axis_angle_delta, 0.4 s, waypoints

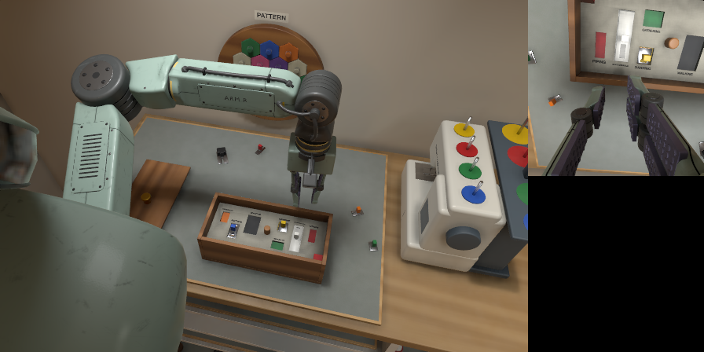R 577 -245 150, -1 0 -100, -10 100 0, 24. Base. Camera 70 -277 788, 64 15 -76, 23 -97 0

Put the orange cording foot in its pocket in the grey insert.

position: 6.6 -9.1 -4.3; rotation: -0.02 -0.03 1.00 13.4
base: 0.0 0.0 0.0
